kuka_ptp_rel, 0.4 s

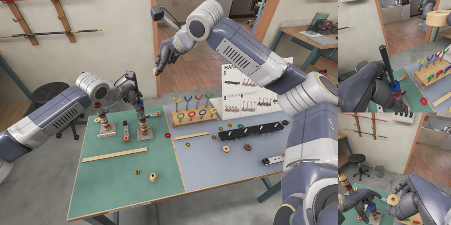R joints 34 94 -65 81 75 -73 61, 611 -79 372, 4 47 -88, 100 -9 0, 17, tips 15 23 124, 15 66 125, 7 44 66, -10 42 59, -22 41 54. L joints 26 77 -77 78 64 -55 56, 618 1 213, -4 -47 -88, -100 9 0, 63, tips 16 5 125, 15 -103 124, 6 -43 72, -10 -39 62, -22 -40 56. Torso joints 591. Base. Head -12 45. Camera 115 -17 652, 69 -15 -71, -21 -98 0

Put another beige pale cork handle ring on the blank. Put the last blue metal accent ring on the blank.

R: PTP_REL {A1 -0.29, A2 0.09, A3 -0.04, A4 0.01, A5 -0.14, A6 -0.06, A7 0.31}
R: GRIP(1.6)
L: PTP_REL {A1 0.48, A2 -0.14, A3 0.03, A4 0.40, A5 0.04, A6 -0.07, A7 -0.16}
L: GRIP(63.5)
L: SET_thumb({thumb_x -1.1, thumb_y -5.9, thumb_z 0.3})
L: SET_index({index_x -0.1, index_y 4.0, index_z 1.0})
L: SET_middle({middle_x 0.0, middle_y -0.4, middle_z 1.3})
L: SET_ring({ring_x 0.1, ring_y -1.3, ring_z 3.2})
L: SET_little({little_x -0.2, little_y 0.8, little_z 3.2})
